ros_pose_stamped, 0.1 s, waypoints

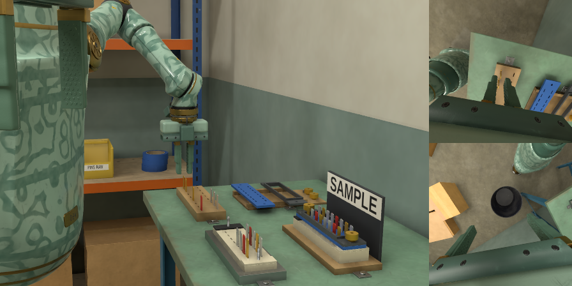R 340 -482 337, 0 0 -100, 0 100 0, 110. L 269 424 72, 0 0 -100, 92 39 0, 16. Base. Camera 528 -878 384, -14 97 -18, 99 14 1
right_pose: {position: {x: 0.3399, y: -0.4824, z: 0.3370}, orientation: {x: 0.000, y: 1.000, z: 0.000, w: 0.000}}
right_gripper: {position: 0.1100}
left_pose: {position: {x: 0.2690, y: 0.4242, z: 0.0722}, orientation: {x: -0.551, y: -0.834, z: 0.001, w: 0.001}}
left_gripper: {position: 0.0156}
base: {forward: 0.0000, left: 0.0000, turn_left: 0.000}

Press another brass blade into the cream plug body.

right_pose: {position: {x: 0.3406, y: -0.4826, z: 0.3368}, orientation: {x: 0.000, y: 1.000, z: 0.000, w: 0.000}}
left_pose: {position: {x: 0.2686, y: 0.4267, z: 0.0500}, orientation: {x: -0.551, y: -0.835, z: -0.001, w: 0.002}}
left_gripper: {position: 0.0162}
base: {forward: -0.0001, left: 0.0001, turn_left: 0.000}
